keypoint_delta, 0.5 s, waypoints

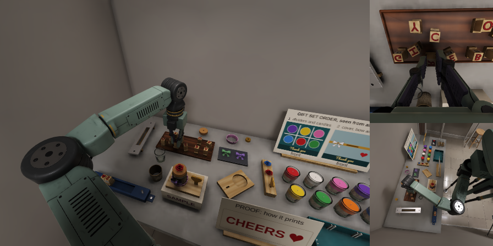R -38 482 480, 0 100 0, 95 0 -32, 18. Base. Camera 539, 0 62 78, 100 0 0

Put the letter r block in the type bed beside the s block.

R480438460493495535487499550 B500500500
